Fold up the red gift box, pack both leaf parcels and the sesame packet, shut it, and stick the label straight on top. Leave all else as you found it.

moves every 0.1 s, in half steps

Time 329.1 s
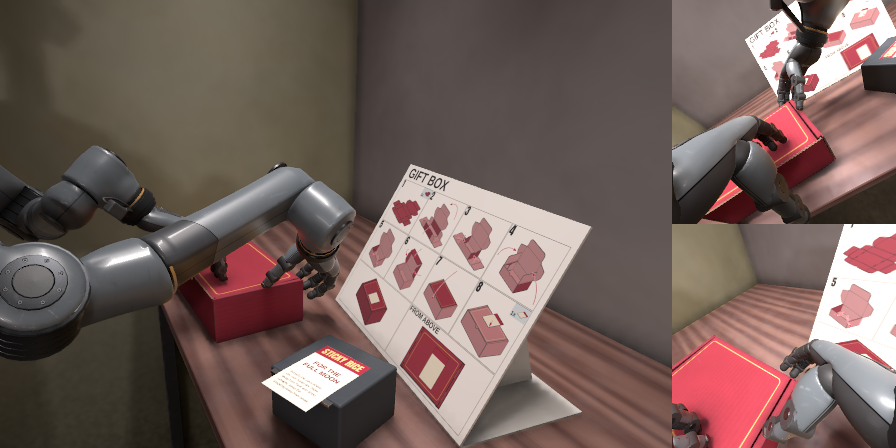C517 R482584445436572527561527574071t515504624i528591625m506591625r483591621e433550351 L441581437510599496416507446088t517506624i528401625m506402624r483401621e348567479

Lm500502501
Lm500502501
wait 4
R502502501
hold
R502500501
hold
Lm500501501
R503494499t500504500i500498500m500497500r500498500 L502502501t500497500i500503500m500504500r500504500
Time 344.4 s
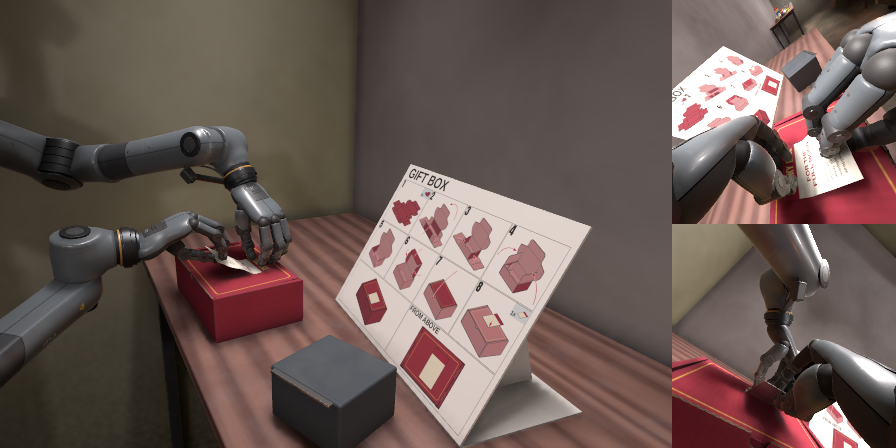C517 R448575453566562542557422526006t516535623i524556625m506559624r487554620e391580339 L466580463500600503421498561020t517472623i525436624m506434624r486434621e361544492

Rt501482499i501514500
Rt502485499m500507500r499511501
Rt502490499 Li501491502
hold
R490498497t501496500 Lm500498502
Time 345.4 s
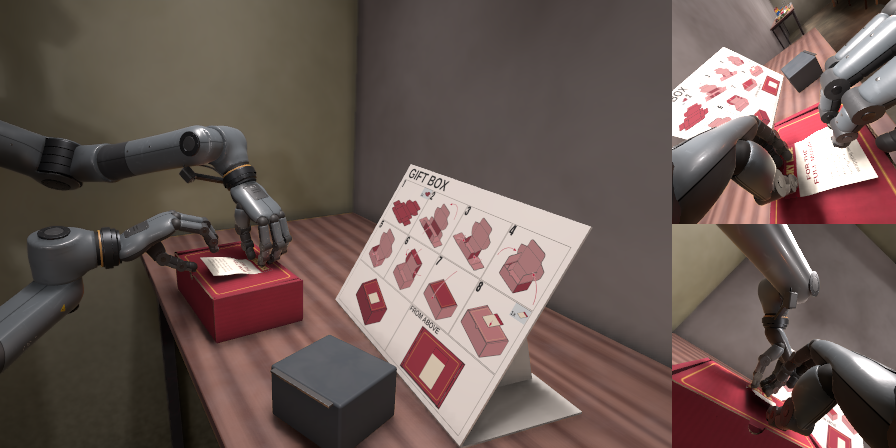C517 R441574450566562542557422526035t518519623i526570625m506571624r485571621e388581335 L465580463500600503421498561021t517472623i525435625m506434625r486434621e361544492

R483502489 Lm500499500
Lm500499500
hold
R503502502
hold
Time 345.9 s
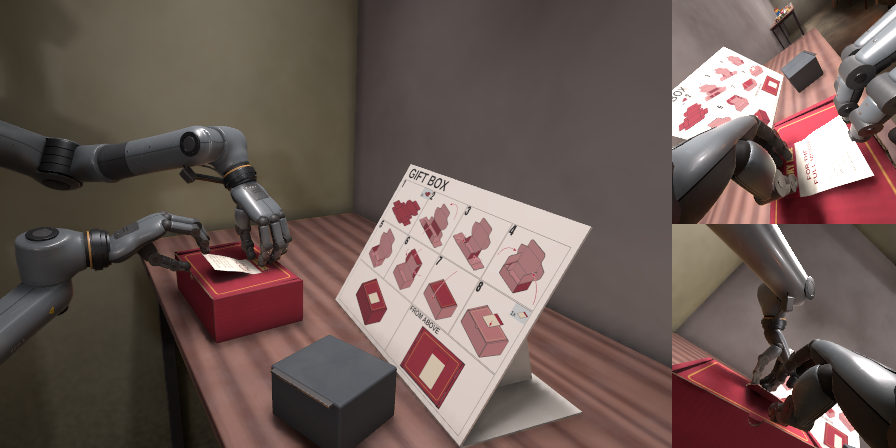C517 R439574448566562542557422526032t517523624i526570625m506571624r485571621e386581333 L465580463500600503421498561021t517472623i525435625m506434625r486434621e361544492

Lm500501500
hold
R506504501
R506506501
hold
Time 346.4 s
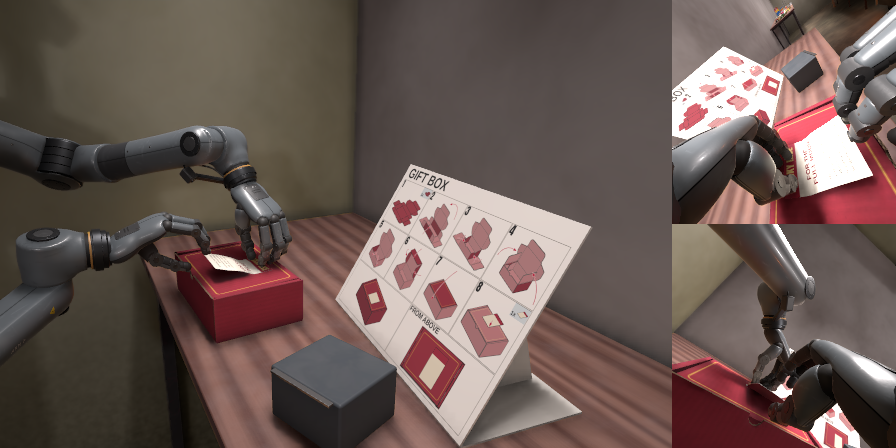C517 R439574448566562542557422526031t517523624i526570625m506571624r485571621e387581333 L465580463500600503421498561021t517472623i525435625m506434625r486434621e361544492

hold
R513502484490492510500t500502500i500498500m500499500r500498500
R522500469479482521500t500505500i500495500m500496500r500495500
R523498462477478524500e527480455
R522500464477478524500t500504500m500496500e540474456 Lm500500499
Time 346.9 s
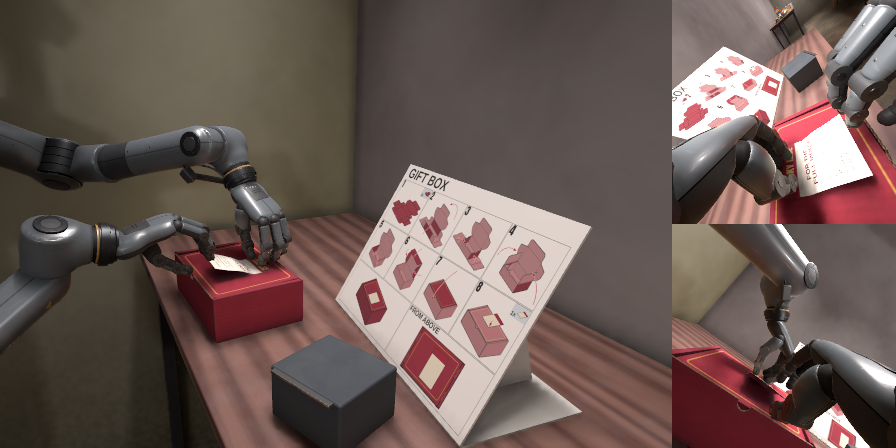C517 R442575442554574540562433541025t517526624i525567625m506568624r486567621e389578327 L465580463500600503421498561021t517472623i525434625m506435625r486434621e361544492

R524502470477480521500t500507499i500496499m500499500e551468462
R528502474477478521500t500501500i500499500m500499500
R531502481478476522500m500499500
R535504490480476523500 Lt500499500i500499500
R538506501482476524500i500501500 Lt500495499i500503499m500501500
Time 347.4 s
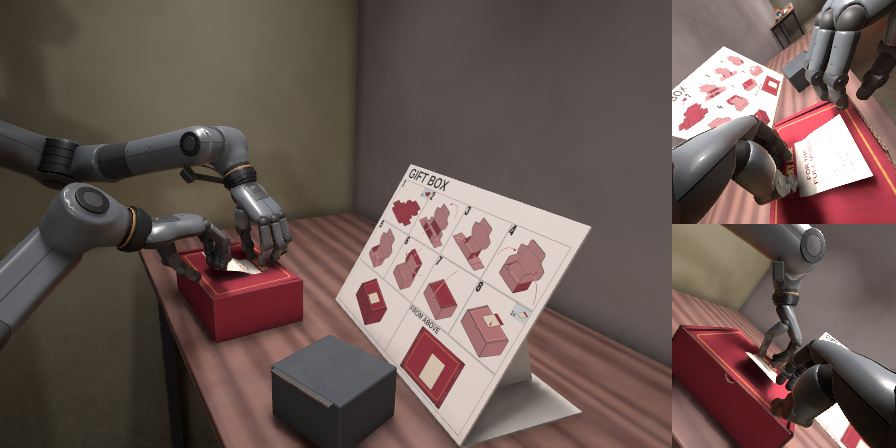C517 R448575436532589533562454564020t517529624i525565625m506566624r486566621e406567318 L465580463500600503421498561021t517472623i525434625m506435624r486434621e361544492

R542504507482476524500 Lt501491498i500505499m500502500
R544504508482476524500 Li500505499
R544504508482474524500 Lt501492498
R541506509482474524500 Lt500497500m500501500
R542504512484474525500 Lt500501501i500501500
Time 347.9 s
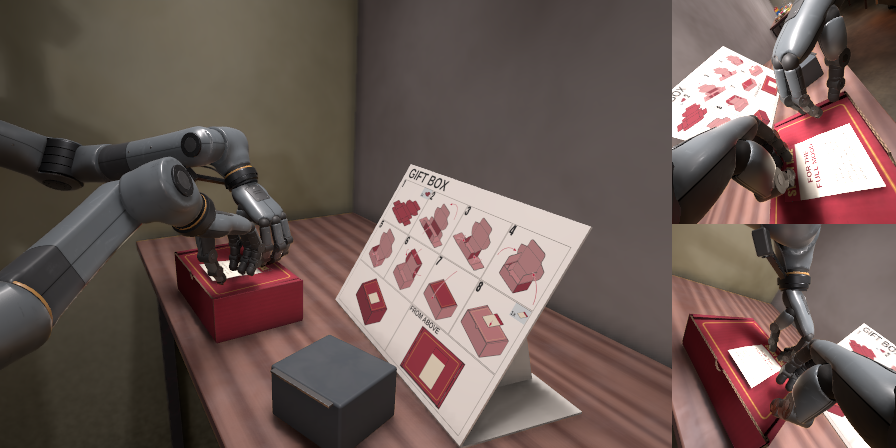C517 R459577437506598521552479583021t517528624i525565625m506566624r486566621e424551321 L466580462500600503421498561011t518464621i525438624m506436624r486434621e362544492

R542504512484474525500 L495516509t499504501m500499500
R540506511485476524500 L496514507i500499500
R524520506490486513500 L496500507t499507502i500496502m500497501
R507532504497496505500 L496486507i500496502m500498501
R497526501 L498484503502498501500i500496501
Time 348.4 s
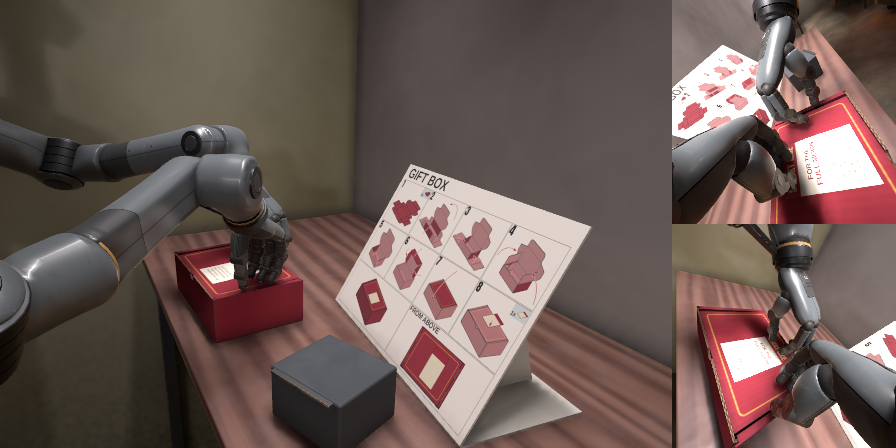C517 R467580439486599508537498593021t517528624i525565625m506566624r486564620e433545329 L465579464499600503421497561019t517470623i525434625m506435625r486434621e361544493

R497512496 Lt500502500i500499500
Rr500502501 Li500501500
Li500501500
Rt500499500
hold
Rr500502501 L503500499
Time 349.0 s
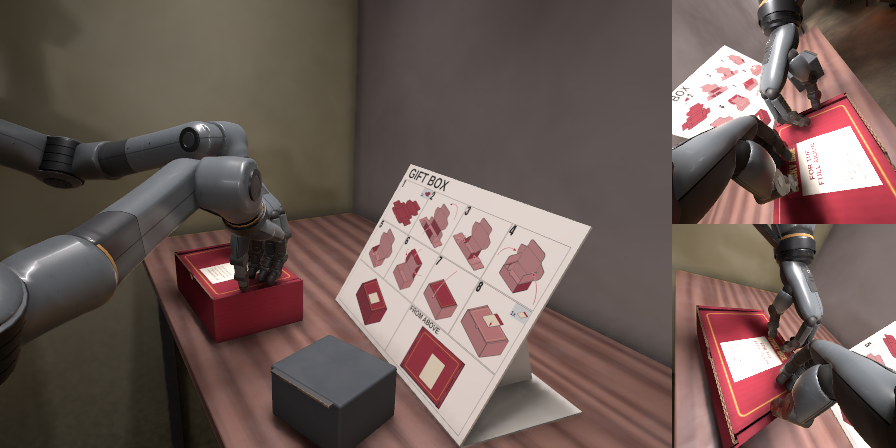C517 R467580439486599508537497593020t517529623i525565625m506566624r486565620e432545329 L465578464499600504420497560021t516472624i525434625m506434625r486434621e361543493

L503502499
Rt500498500 L503502499
Rr500503502
hold
hold
L500500500498486503500
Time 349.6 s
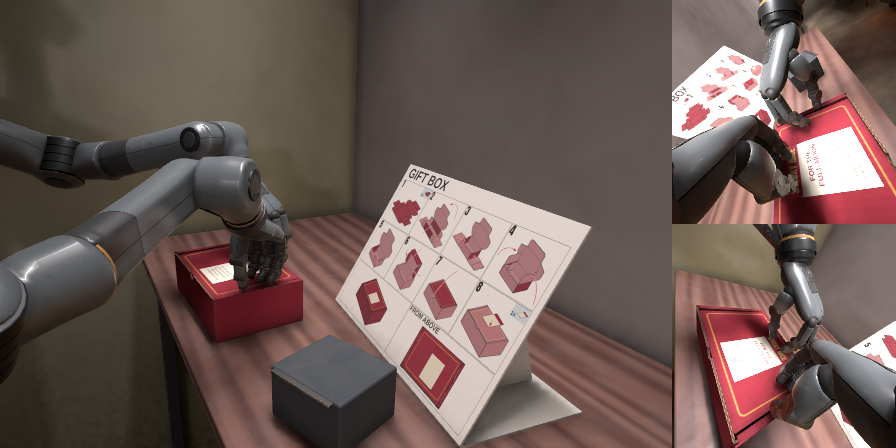C517 R467580439487599508537497593022t517527623i525565625m506566624r486565621e432545329 L465578463498600504419497559021t516472623i525434625m506434625r486434621e362543493

Rt500501500 L498500499499470506500
L497502498498464508500
Rr500504502 L497502498498464508500
L495500497498464508500
L495500497500464509500
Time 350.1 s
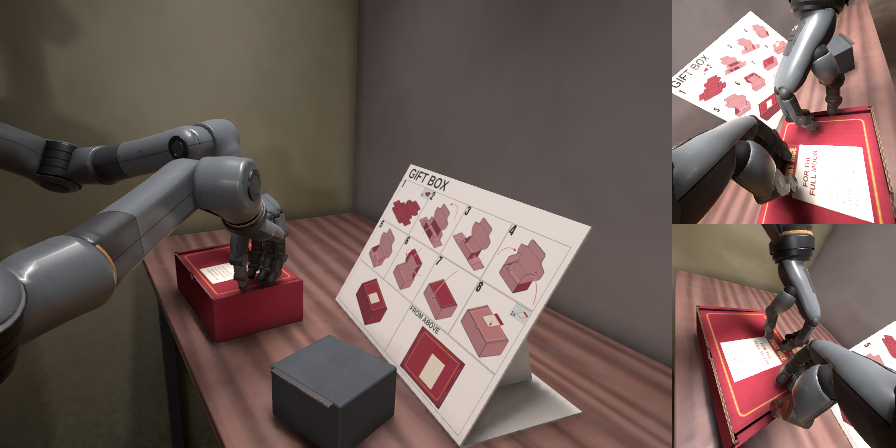C517 R467580439487599508537497593021t517528623i525565625m506566624r486565621e432545329 L464578463491600500405491529021t516472624i525434625m506434625r486434621e360546492

L497502498500466509500
L497502498498466508500
L497500498498464508500
Rr500504501 L497500498498464508500e504498497
L497502498499464506500
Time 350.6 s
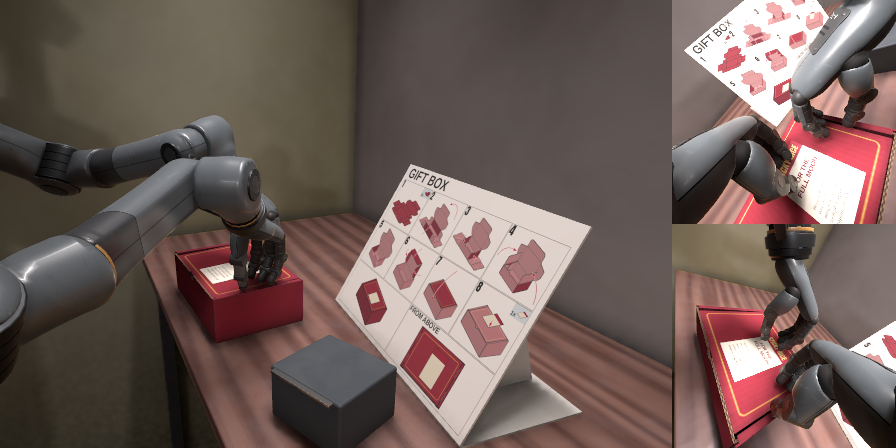C517 R467580439487599508537497593021t517528623i525565625m506566624r486565621e432545329 L462577462484599494401484496021t516472624i525434625m506434625r486434621e361547491

Rr500505501 L494506499501466507500
L488514493499476506500
L482522488498488503500
L469518481
Rr500504502 L457514474
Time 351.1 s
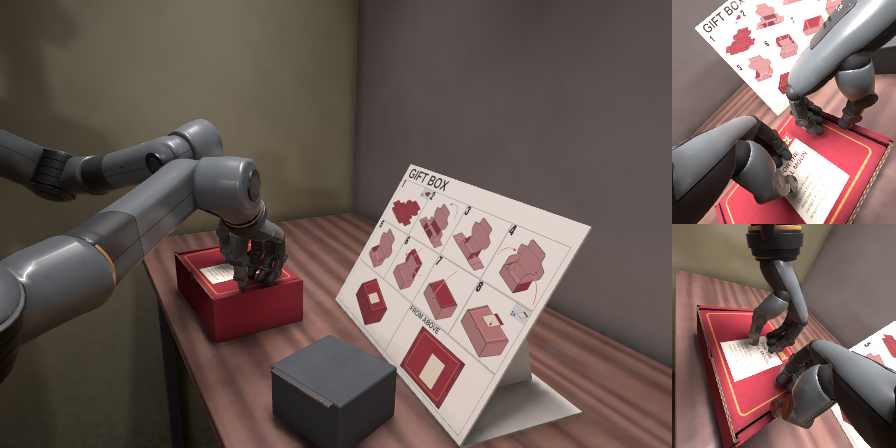C517 R467580438487599508537497593021t517528623i525565625m506566624r486566620e432545329 L456579458484598490403482481021t516472623i525435625m506435624r486434621e359550490

L452514471501500503500
L451512468
L451512468
L456512469
L477512462
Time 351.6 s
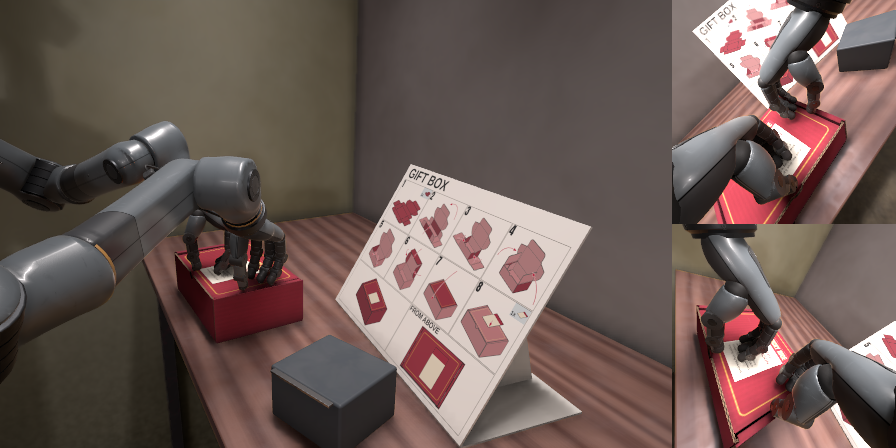C517 R467580439487599508537497593021t517528623i525565625m506566624r486566621e432545329 L444580450484598491404482480021t516472623i525435625m506435624r486434621e352555491

L504512459
Rr500504502 L525510475m500498501
L541508496
L549508516i500496501m500496502
L551506528i500495501m500495502
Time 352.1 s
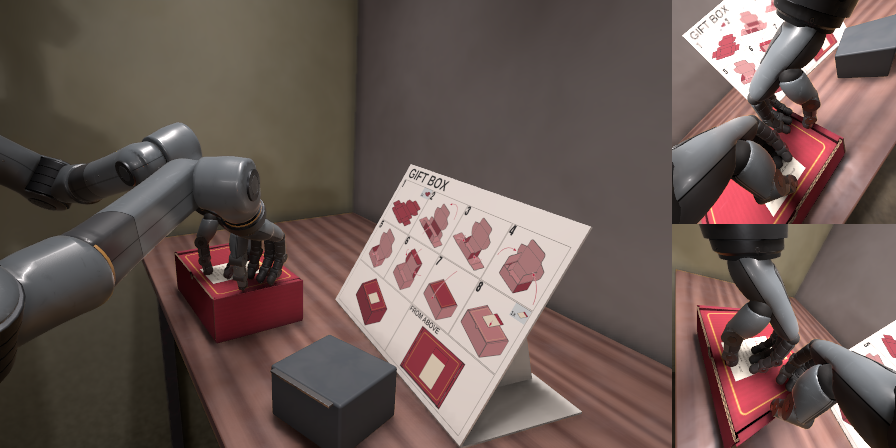C517 R467580438487599508537497593021t517528623i525565625m506566624r486566621e432545329 L451580447483598491404481481018t516472623i525438624m506437624r486434621e358553487

L550506534i501494501
L551508535i501493501m500494502
L552508534m500493502
L549508532
L531508522i501493502m500493503
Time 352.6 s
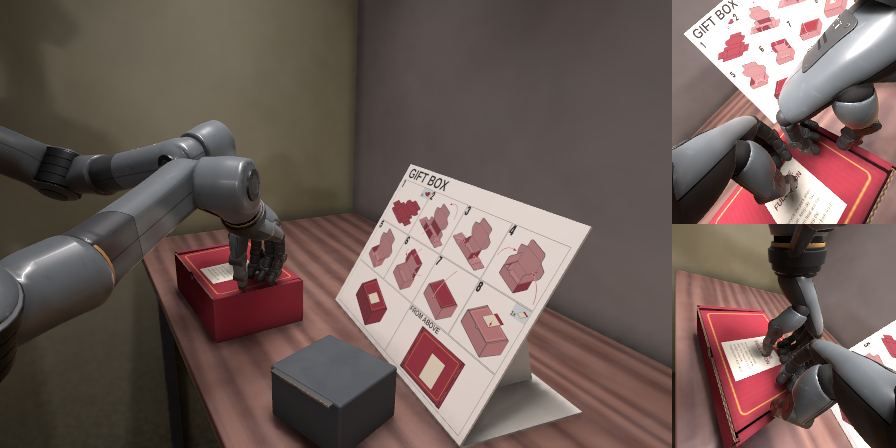C517 R467580438487599509537497593021t517528623i525565625m506566624r486566621e432545329 L465580455482598491404481481020t516472623i525436624m506436624r486434621e365548485

Lm500493503
Lm500493503
hold
R500508500t500496500i500503500m500503500r499507501 L502506505t500503500i501492501m500490502r500497500
R500486496t500491500i501509500m500509500r499513501 L490476513t500509500i501485500m500483501r499491500
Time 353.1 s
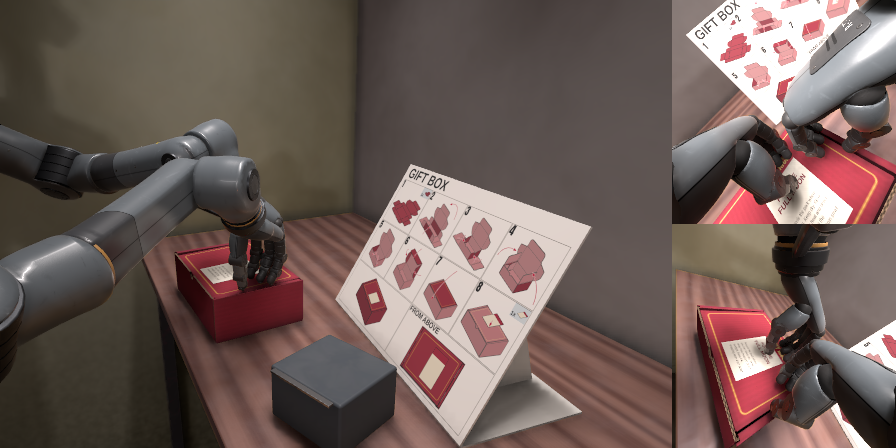C517 R467580438486599508537498593024t517527623i525567625m506567624r486568622e432545328 L465579456482598491404481481026t516473623i526430625m506431625r486433621e366547485

R500462488t500486500i501514500m500514500r499515501 L477442524t500514500i502479499m500478500r499488500e488482530
R500448475t500483500i502517500m500517500r498518499 L457430533t500517500m500483499r499486501
R501448462t500486500i501513500m500513500r499510499 L437438538t500514500i501492500m500492499r499487500
R500454454 L430448539i500499500m500499499
R504456452r500500499 L432452540m500502500
